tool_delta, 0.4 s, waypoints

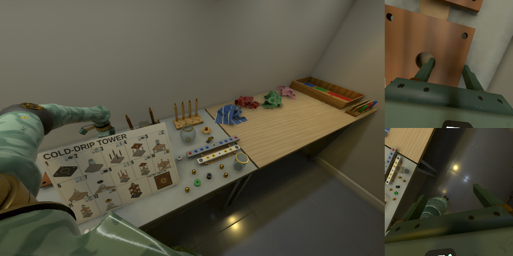R 475 197 10, 15 93 34, 91 0 -40, 110. L -479 574 478, -16 98 -7, -40 0 92, 66. Base. Head 23 43. Camera 608, 0 68 73, 100 0 0

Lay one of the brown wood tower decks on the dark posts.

R500500500500500500500 L501501416498500512490 B500500500 E501500
